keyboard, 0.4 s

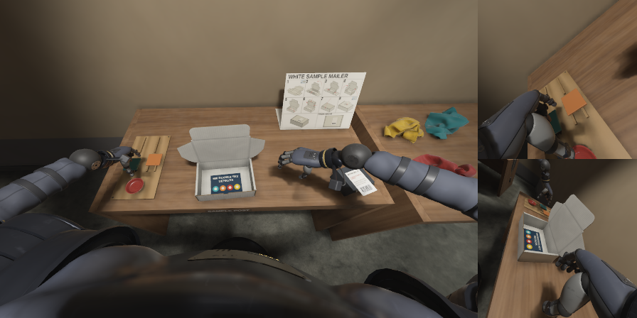R 203 549 296, -12 99 6, -86 -14 49, 72, tips 15 3 124, 21 90 126, 4 90 126, -12 92 121, -27 93 108. L -470 620 371, 0 100 0, 5 0 -100, 61, tips 15 5 125, 15 -98 126, 6 -44 74, -10 -40 66, -22 -39 59. Base. Head 8 57. Camera 721, 0 84 54, 100 0 0

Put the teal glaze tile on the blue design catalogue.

R> x1 L> a65 f8 w41 e1 x1
